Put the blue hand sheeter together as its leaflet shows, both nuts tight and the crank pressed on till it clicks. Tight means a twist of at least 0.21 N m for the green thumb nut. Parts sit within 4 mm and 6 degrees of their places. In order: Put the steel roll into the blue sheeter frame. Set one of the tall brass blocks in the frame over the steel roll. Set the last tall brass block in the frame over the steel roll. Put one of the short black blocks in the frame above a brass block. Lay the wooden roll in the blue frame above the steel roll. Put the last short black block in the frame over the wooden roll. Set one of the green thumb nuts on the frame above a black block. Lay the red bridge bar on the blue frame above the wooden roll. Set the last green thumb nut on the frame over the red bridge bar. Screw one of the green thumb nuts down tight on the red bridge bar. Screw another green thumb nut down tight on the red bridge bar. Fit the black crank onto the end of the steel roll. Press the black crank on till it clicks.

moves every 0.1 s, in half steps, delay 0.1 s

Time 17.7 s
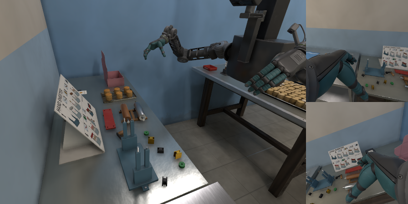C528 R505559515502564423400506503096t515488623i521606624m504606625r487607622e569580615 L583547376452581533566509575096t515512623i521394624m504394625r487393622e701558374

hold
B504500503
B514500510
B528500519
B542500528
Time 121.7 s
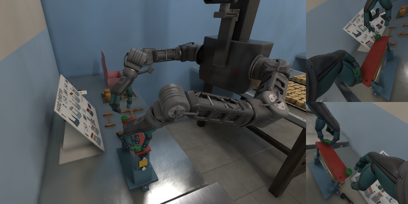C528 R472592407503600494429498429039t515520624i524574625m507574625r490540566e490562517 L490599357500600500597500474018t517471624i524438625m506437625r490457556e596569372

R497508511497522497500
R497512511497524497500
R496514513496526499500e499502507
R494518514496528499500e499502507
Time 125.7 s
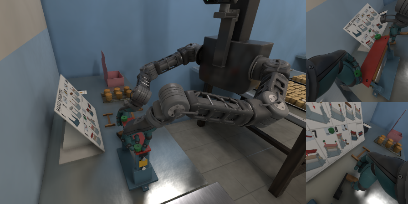C528 R464635430487596476438511578039t515520624i524574625m507574625r490540566e497586512 L490599357501600500600499491022t515473624i524437625m507436625r490457556e599571370

R499532496 L499500499500398500500t500505500i500493500m500495500r500501503
R500524497t500511500i500489500m499489500 L499500501500392500500t500503500i500494500r500501505
R501516499 L499500501500390500500t500501500i500496500r500501505
R501508499t500511500i499489500m500488500 L499500501500388500500i500499500r500501506
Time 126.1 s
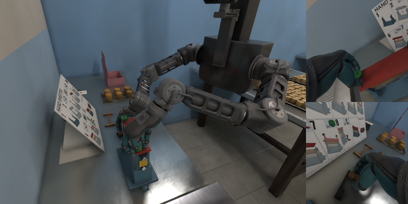C528 R464641429487596475438511578023t515528624i524566625m506566625r490540566e498588511 L490599356501600501574499568032t515477624i524430625m506431625r490458560e596575374

Rt501502499i499499500m500498499 L499500501499388499500t500499500r500501505
Rt502515495i499494498m500494497r500501498 L497500503499412499500r500501504
Rt504529488i498488495m499488494r500500497 L500500503499454499500
Rt504536483i498482493m499483492 Lr500500501
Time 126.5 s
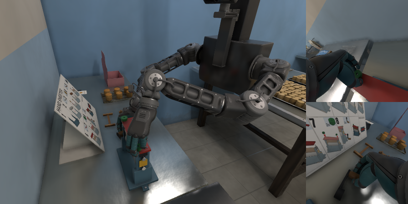C528 R464641429487596475438511578017t515531623i524563625m506563624r490540565e498588511 L489598357500600500524500597032t515476624i524430625m506430625r490460565e585571383

Rr500500497 Lr500500501
Rt504534483i497482493m499482491r500500497 Lt500495500i500510500m500505500
hold
Rr500500497 Li500505500m500505500
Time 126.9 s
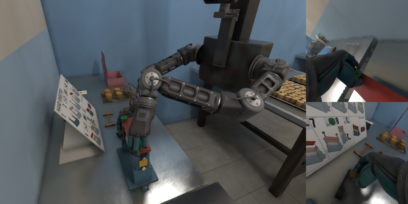C528 R464641429487596475438511578015t515533623i523563624m506563624r490540561e498588511 L489598357500600500522500598024t515474624i524437626m506434625r490460566e584571383

Rt504534484 L501502499t500501500m500505500
Lt501492498i499505499m500503499
Ri498481493r500501498 Lt502476492i498512496m499509495r500500497
L500502500t503470489i498515495m499511494
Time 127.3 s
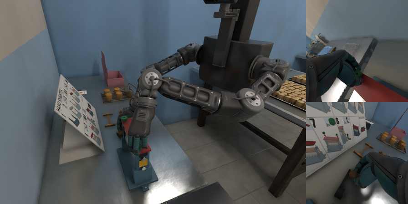C528 R464641429487596475438511578015t515533623i523563624m505563624r490540558e498588511 L489599357500600500522500598021t515473624i524438625m506437625r490460565e584571383

Lr500500497
Rr500501499 L501500499500508500500t503469488i497515494m500512495r500500497
L501500499499524501500t503466486i497517494m500514494r500500497
L501500499499536501500t503464484i497518493m500515493
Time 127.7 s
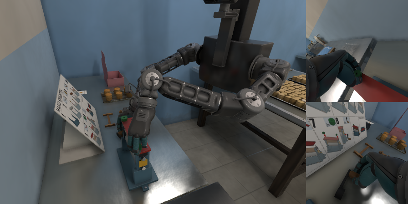C528 R464641429487596475438511578015t515533623i523562625m505562624r490542557e498588511 L489599357500600500532500595018t516471624i524439625m506437624r490460561e586572381

Ri498482493r499501499 L501500499499540499500t503466485i497517493r500500497
L500500497499542499500t502468487i497516494m499514494
L500498497500542500500t502470488i497515494m498513494r500499497
L501498499501542501500t502472489i498514495m499512495
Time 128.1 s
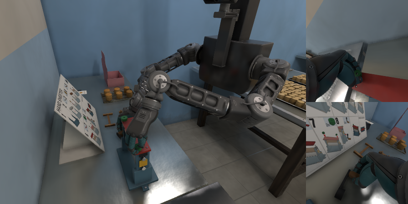C528 R464641429487596475438511578015t515533623i524562625m505562624r489543556e498588511 L489599357501600500558500581018t516471624i525439625m506437624r490459558e592575377

L500498497500540500500t502474490i497513495m499511495
L500498497500540500500t502475491i497512496m500510496r500499499
L500498497500542500500t501476492m499509496
L500498497499534501500i498511496r500499499
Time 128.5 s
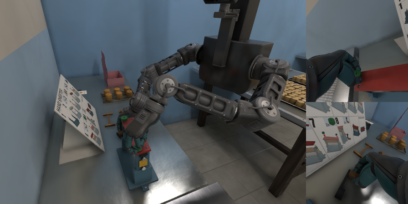C528 R464641429487596475438511578015t515533623i524562625m505563624r489543556e498588511 L489599357501600500579499561019t516472624i524439625m506437624r490458556e596576374

Lt501477492r500499499
hold
Rt503534484 Lt501475491i498512495
Lt501474491i497513495m500510496
R499494499499496499500 L500498497500510500500t501473490
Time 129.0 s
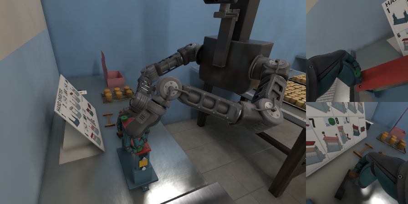C528 R464641429487596475438511578015t515533623i524562625m505563624r489543556e498588511 L489599357501600499581500558019t516472624i524439625m506437624r490457556e597577374

R497480494499490499500 L500498497500524500500t501472489i497514494m500511495
R493472490499480496500 L501498496500536500500
R490476487497470491500 L500498497500540500500i498515494e513494490
R487484487497464489500 L500498497499540501500t500471489m500512495
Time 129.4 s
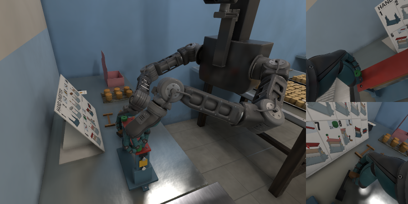C528 R464638428492596473431514571014t514533623i524562625m505563624r489543556e496586513 L489599357501600500591499542019t516471624i523438625m506437624r490457556e598576372

R487486484497462491500 L500496497500540503500t500470488i498516494
R487486482497462491500 L499498496501540501500
R487486484496462490500e489482517 L499498496500542500500
R487486484496462490500 L499496499500534500500
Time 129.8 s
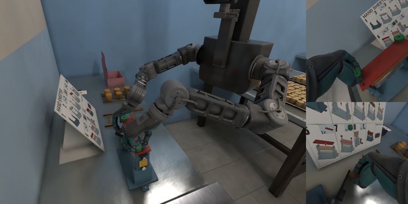C528 R462635425506596471416520550014t514533623i524562625m505563624r489543556e494583517 L490599357501600500599499515018t517471624i524438625m507437625r490457556e599576372

R486486483496462490500
R487488482497462489500 Lt498471488
R489488483497462489500
R489486483497462491500
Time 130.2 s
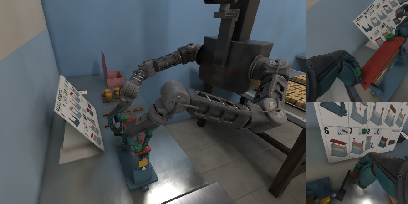C528 R460632421524594474407529521014t514533623i524562625m505563624r489543556e493581518 L490599357501600500600499504018t516471624i524439625m507437625r490457556e598575372

R487486482497462491500
R486486480496460490500 Lt499472489i497515495m499511495
R487488482496462490500
R487486482496462490500
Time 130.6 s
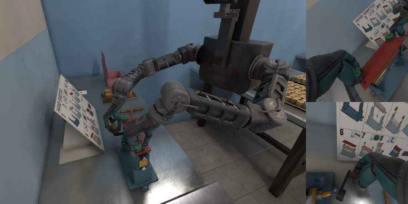C528 R458630418537591480407536494014t514533623i524562625m505563624r489543556e493580516 L490599357501600500600499504019t516471624i524439625m506437625r490457556e598575372

R489488480497462491500 L499498496t499473490i497514495
R489488480497462491500 Lt498474490
R489488483497464491500 Lm500510496
R492490486497472494500 Lt498475491i498513495
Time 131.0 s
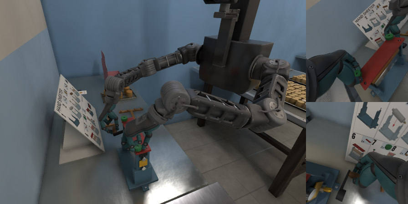C528 R456627414547588490415542469014t514533623i524562625m505563624r489543556e495577510 L490599357501600500600499504019t516471624i524439625m506437625r490457556e598575372

R494494491499484496500
R496498496
hold
Rt506534484m500482492
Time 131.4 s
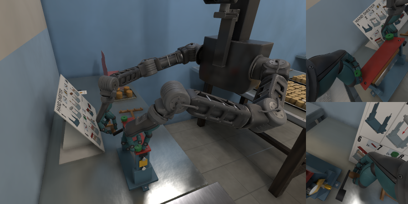C528 R455627413550587493418544463014t514533623i524562625m505563624r489543556e495576507 L490599357501600500600499504019t516472624i524439625m507437625r490457556e598575372

hold
hold
L500498497499518501500
L500498497499534501500
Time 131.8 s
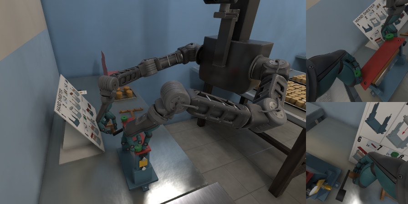C528 R455627413549587493418544463015t514533623i525561624m508563625r489543556e495576507 L490599357500600500600500500019t516472624i524438625m507437625r490457556e598575372

L499498499500540500500
Rt505533484 L499498499500542500500
L497498500500542500500t497474490i497515494m499509496
L499498501500540500500
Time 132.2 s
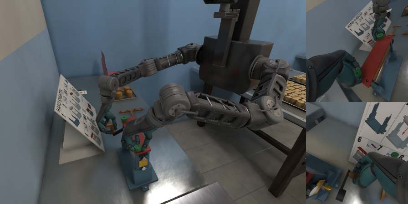C528 R455627413549587493418543463015t514533623i525561624m508563625r489543556e495576507 L489599356500600500597500475019t516471624i524437625m507439624r490457556e594572375

L499498501500526500500
R500498500 Lt497473490i498517494
hold
Rt506532485 Lt497472489i498518493m500508496
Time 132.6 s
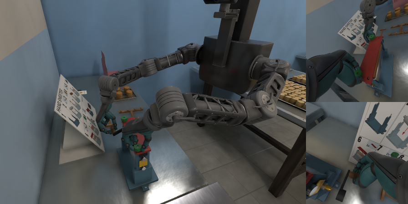C528 R456627413549587493418543463015t514533623i525561624m508563625r489543556e495576507 L489599357501600500592499461018t516471624i523437625m506439624r490457556e591570376

Lt497478492i499514495m500506497
Lt499493498i500505499m500502499
Lt500501500i500499500m500499500
Lt500503500i499497500m500497500
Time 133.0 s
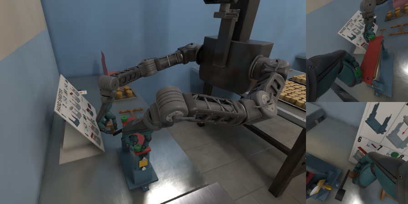C528 R455627413549587493418543463015t515532623i525561624m508562625r489543556e495576507 L489599357500600500592499462021t517473624i524436626m506439624r490457556e591570376

Lt499504500i499495500m500495500
Lt498504500i500495500m500492501r500502504
Lr500501505
Lt499500500m501497501r500500507
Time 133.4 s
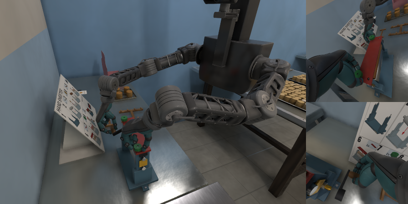C528 R455627413549587493418543463015t515532623i525561624m508562625r489543556e495576507 L489599357500600500592500461032t516477624i523431626m506431625r490459559e591570376

L500500500500494500500r500501506
L501500499500462500500r500501505
L501502499500426500500
L503502500500406500500r500501502
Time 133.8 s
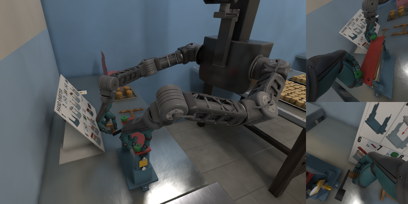C528 R455626413549587493418543463015t515532623i525561624m508562625r489543556e495576507 L489598357501600500598499478031t515476624i523430626m507431626r490459565e596574373

L500500503500404500500
L499500501500402500500
L497500500501402501500e483494508
L499500501501402501500
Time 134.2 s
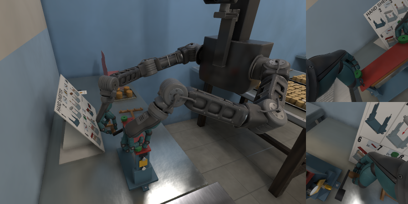C528 R455627413549587493418543463015t515532623i525561624m508562625r489543556e495576507 L489599357501600499589500546031t515476624i523430626m507431626r490460566e598576373

L500500500500404500500
L500502500501402499500
L499500501501408499500
L499500501499442499500
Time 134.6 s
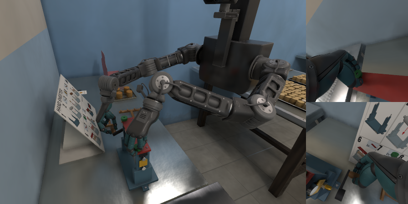C528 R455626413549587493418543463015t515532623i525561624m508562625r489543556e495576507 L489599357500600500532500595031t515476624i523430626m507431626r490460566e587573381

L500500500499476499500
hold
Lt500495500i500505500m500506500
Lt500491500
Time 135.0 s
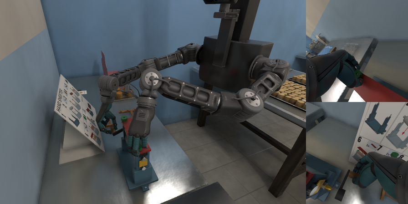C528 R456627413549587493418543463015t515532623i525561624m508562625r489543556e495576507 L489599356500600499521501598031t515476624i523430626m507431626r490460566e584572383

Lt500496501i500505500m500506500
Lt500502500i500506500m500502500
L501502499t501487496i499507498m499508497r500500499
Rt506532485i497484493 Lt503471489i498513495m499514493r500500497
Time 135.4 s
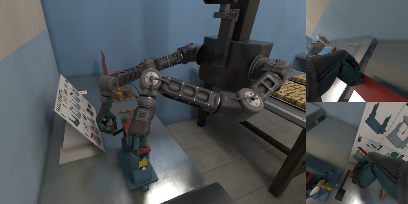C528 R455626413549587493418543463015t515532623i525561624m508562625r489543556e495577507 L489598357500600499522500598023t515474625i524437626m507436626r490460566e584572383

L500502500500504500500t504461483i498516493m499518491
L501500499500516500500r500500497
L500500497500532500500t505462482i498518493m499518491r500500497
L499500499500540500500t504463483r500500497e530508473
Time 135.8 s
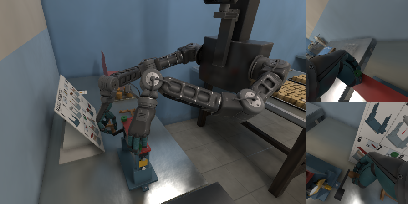C528 R455627413549587493418543463015t516532624i525561624m508562625r489543556e495577507 L490599357501600500533500595018t516471624i525438625m506438625r490460562e587573381

L499498499500540500500t502465485i497517494m499516493r500500497
L499498499500540500500t500467486i496515494m499515493r500500497
L497498500499542501500t498470488i496514495m500513494
L497498500499542501500t496472489i497513495m500511495r500499498
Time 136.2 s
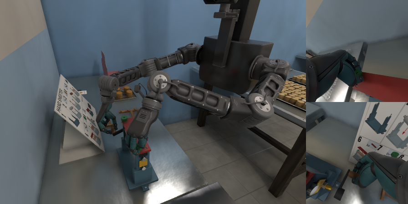C528 R456627413549587493418544463015t516532624i525561624m508562625r489543556e495577507 L490599357501600500555500584017t520470624i524438625m505439624r490460559e592575376

L497498500501542501500t495474491i498513496m501510496r500499498
L497498500501542501500t493475491i498513496m500509496
L497498500500540500500t493476491i498512496r500499499
L496498501500526500500t492477491m500508496
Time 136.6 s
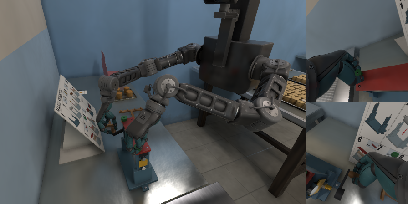C528 R456627413549587493418543463015t516532624i525562624m508562625r489543556e495577507 L490599356501600500577500564017t521470624i524437625m505439625r490459557e597576373

Lt491478492i498511496r500498499
Li498512496m501508496
Lt490476491m501509496
L497498500499504501500t490475490
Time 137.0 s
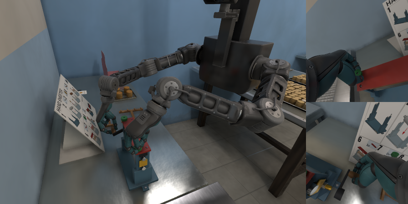C528 R456627413549587493418544463015t516532624i525562624m508562625r489543556e495577507 L490599356501600500581499558017t521470624i524437625m505440625r490457556e597576373

L499498501499518501500
L499498501500534500500t489475490e513496490
L497498500501540501500
L496498501501540501500
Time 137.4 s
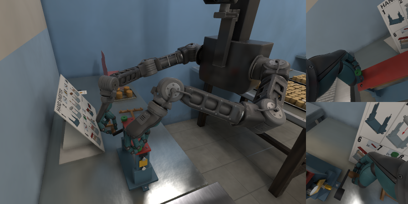C528 R456627413549587493418544463015t516532624i525562624m508562625r489543556e495577507 L490599356501600499589499546017t520470624i524437625m505439625r490457556e599576372

Rt504533485i496484494 L496498501500526500500
L496498501500512500500t488475490i498513495
hold
hold
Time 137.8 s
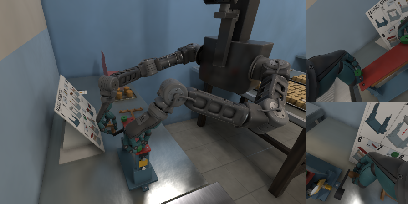C528 R456627413549587493418544463015t516532624i524562625m508562625r489543556e495577507 L490599356501600499595499532017t519470624i524437625m505440625r490457556e599576372

L497498503500518500500
L497498503500534500500
L497498503501540501500
L496498504501542501500t488474489i497514495
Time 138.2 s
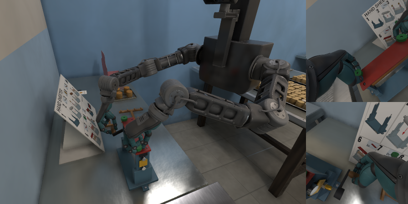C528 R456627413549587493418543463015t516532624i524562625m508562625r489543556e495577507 L490599356501600499598499519017t519470624i524436625m505440625r490457556e599576372

L496498504500544500500
L496498504500544500500
Rt503532485 L499498501500542500500t487472488m501511495
L497498500499540501500t487471487i499514495
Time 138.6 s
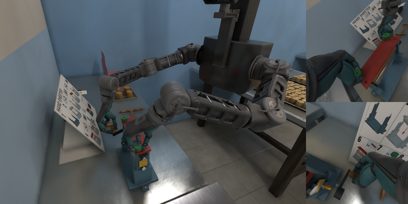C528 R456627413549587493418544463015t516532624i524562625m507562625r489543556e495577507 L490599357501600500599499490018t520471624i523437625m505439625r490457556e596574373

L497498500500526500500
L497498500500512500500t487470487
hold
hold
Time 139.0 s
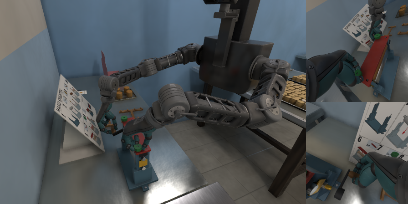C528 R456627413549587493418544463015t516532623i524562625m507562625r489543556e495577507 L489599357501600499597499476018t520471624i524438625m506439625r490457556e594573374

Lt494478492i499510497m500508497
Lt496492498i500503499m500503499
Lt500501500i500499500m500499500
L499498501t499503500i500497500m500497500
Lt498505500i500495500m500494500
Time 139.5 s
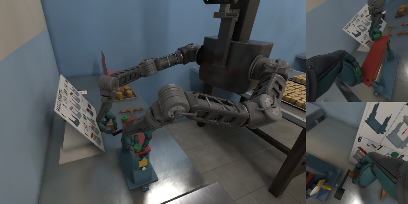C528 R455627413549587493418543463015t516532623i524562625m507562625r489543556e495577507 L489599357501600499597499475022t521474624i524436625m506438625r490457556e594573374

Lt496508500i500490501m500488500r500502504
Lt494508499i500493500m500490500r500501505
Lt495504500i500495500m500494500r500501506
R500500500 Lt497500500r500501506
